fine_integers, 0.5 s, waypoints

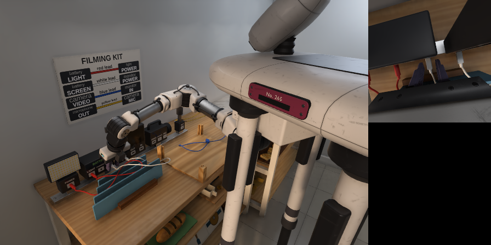R 531 458 58, 36 15 -92, 42 -91 2, 29. Base. Camera -280 520 606, 82 -40 -42, -43 -90 1
53078,45845,5787,-29389,-6592,-6051,2882,0,0,0

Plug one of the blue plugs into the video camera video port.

51153,44351,11025,-29496,-6368,-6196,2082,5,3,-1
